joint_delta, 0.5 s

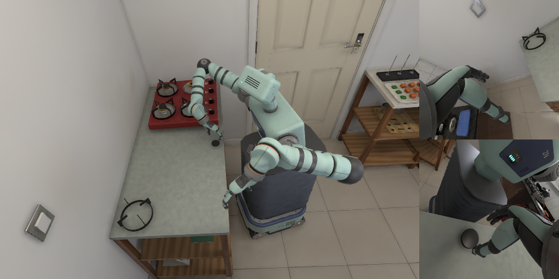R joints 109 79 -101 128 -64 66 79, 341 -158 75, 0 0 -100, -67 74 0, 62, tips 13 2 104, 20 77 105, 6 77 105. L joints 62 134 -19 106 144 -94 59, 400 428 384, 0 0 -100, -97 -26 0, 81, tips 13 10 103, 18 -89 104, 3 -90 105. Torso joints 155. Base. Camera 530 816 1118, -11 -67 -73, -96 26 -9

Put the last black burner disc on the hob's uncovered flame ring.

R469472487487476482476501t500500500i500500500m500500500 B500500500
